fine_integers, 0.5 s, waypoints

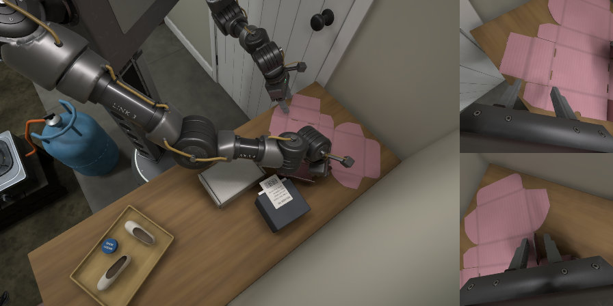R 716 -35 29, 47 22 -85, 17 -97 -16, 30. L 517 147 46, 50 5 -87, 16 -99 4, 60. Base. Camera 529 -434 767, -15 39 -91, 91 41 2
71584,-3462,2942,-28421,-1786,-7416,3022,51655,14724,4607,-30164,-2640,-8137,5977,0,0,0

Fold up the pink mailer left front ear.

66771,-3847,4490,-29973,-2360,-6509,6997,51676,14748,4580,-30167,-2642,-8125,5977,2,0,1
